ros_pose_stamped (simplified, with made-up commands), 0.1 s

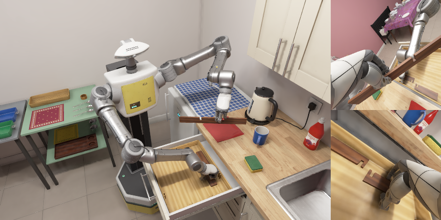R 622 178 769, 1 0 -100, 27 96 0, 30, tips 14 18 123, 16 83 123, 7 47 80, -11 44 71. L 552 274 1147, 1 0 -100, -68 74 0, 3, tips 16 -38 134, 25 -58 135, 8 -56 135, -11 -46 60. Base. Camera 1227 -428 1955, -69 38 -61, 52 85 -6
right_pose: {position: {x: 0.6218, y: 0.1775, z: 0.7686}, orientation: {x: 0.134, y: 0.991, z: 0.001, w: 0.004}}
right_gripper: {position: 0.0301}
right_thumb: {thumb_x: 0.0144, thumb_y: 0.0185, thumb_z: 0.1225}
right_index: {index_x: 0.0164, index_y: 0.0827, index_z: 0.1234}
right_middle: {middle_x: 0.0065, middle_y: 0.0468, middle_z: 0.0802}
right_ring: {ring_x: -0.0108, ring_y: 0.0437, ring_z: 0.0712}
left_pose: {position: {x: 0.5524, y: 0.2739, z: 1.1471}, orientation: {x: -0.363, y: 0.932, z: -0.001, w: 0.003}}
left_gripper: {position: 0.0025}
left_thumb: {thumb_x: 0.0165, thumb_y: -0.0379, thumb_z: 0.1342}
left_index: {index_x: 0.0252, index_y: -0.0575, index_z: 0.1349}
left_middle: {middle_x: 0.0082, middle_y: -0.0557, middle_z: 0.1350}
left_ring: {ring_x: -0.0108, ring_y: -0.0463, ring_z: 0.0600}
base: {forward: 0.0000, left: 0.0000, turn_left: 0.000}

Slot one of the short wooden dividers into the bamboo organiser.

right_pose: {position: {x: 0.6217, y: 0.1776, z: 0.7664}, orientation: {x: 0.135, y: 0.991, z: -0.001, w: 0.003}}
right_gripper: {position: 0.0288}
right_thumb: {thumb_x: 0.0144, thumb_y: 0.0195, thumb_z: 0.1215}
right_index: {index_x: 0.0164, index_y: 0.0807, index_z: 0.1234}
right_middle: {middle_x: 0.0065, middle_y: 0.0468, middle_z: 0.0803}
right_ring: {ring_x: -0.0108, ring_y: 0.0437, ring_z: 0.0713}
left_pose: {position: {x: 0.5529, y: 0.2741, z: 1.1471}, orientation: {x: -0.364, y: 0.932, z: -0.002, w: 0.002}}
left_gripper: {position: 0.0000}
left_thumb: {thumb_x: 0.0205, thumb_y: -0.0589, thumb_z: 0.1262}
left_index: {index_x: 0.0237, index_y: -0.0488, index_z: 0.1314}
left_middle: {middle_x: 0.0052, middle_y: -0.0427, middle_z: 0.1280}
left_ring: {ring_x: -0.0108, ring_y: -0.0463, ring_z: 0.0599}
